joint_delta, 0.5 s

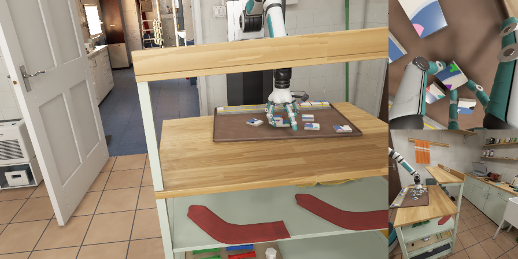R joints -4 56 85 0 39 99, 661 46 23, 0 0 -100, -7 -100 0, 57, tips 0 -37 146, 111 -36 129, 20 29 146, -21 30 146, -110 -36 130. Torso joints 733. Base. Camera 1837 -216 496, -92 -8 -38, -5 99 -9

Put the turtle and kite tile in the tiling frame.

R485408624504471293485t500515494i500500500m493488495r507488496l499500499 B500500500
